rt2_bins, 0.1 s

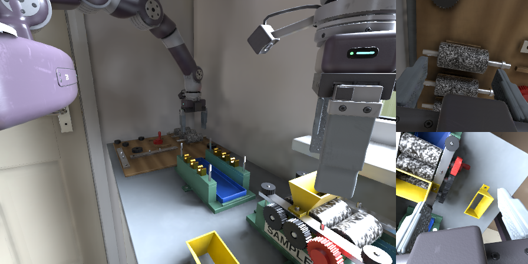R 401 -302 212, 0 0 -100, -81 -58 0, 94. L 550 331 77, 0 0 -100, -100 0 0, 90. Base. Camera 177 -414 304, 45 85 -28, 88 -47 0

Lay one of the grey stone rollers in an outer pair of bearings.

0 128 128 128 128 128 128 0 128 128 121 128 128 128 10 128 128 128
